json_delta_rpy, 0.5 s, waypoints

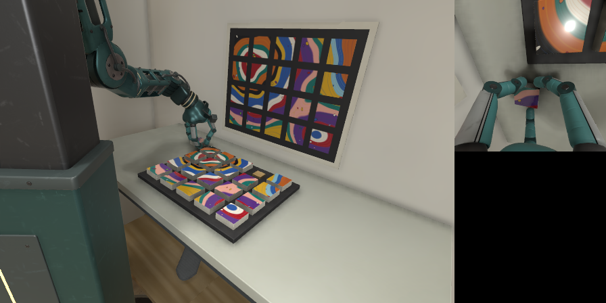R 417 -228 860, 14 -16 -98, -18 97 -19, 50, tips 0 -16 152, 14 8 152, -59 34 153. Base. Camera -405 -261 1194, 91 -7 -41, -5 -100 6

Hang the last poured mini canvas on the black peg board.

{"arm": {"position": {"x": 4.2, "y": -0.8, "z": 24.6}, "rotation": {"roll": 1.6, "pitch": 0.4, "yaw": -3.2}, "thumb": {"thumb_x": 0.0, "thumb_y": -0.2, "thumb_z": 0.1}, "index": {"index_x": 0.2, "index_y": -0.1, "index_z": 0.0}, "middle": {"middle_x": 0.0, "middle_y": 0.1, "middle_z": -0.2}}}
